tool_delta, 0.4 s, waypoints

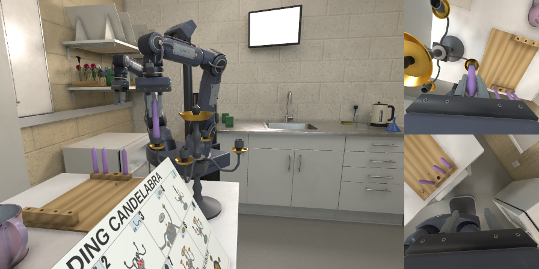R -448 88 1284, -9 99 -9, -71 0 71, 60. L -161 91 806, 0 100 0, -100 0 -1, 20. Base. Camera 1330, 0 20 98, 100 1 0

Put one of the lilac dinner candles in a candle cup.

R500500500500500500500 L500499506499499500480 B500499500
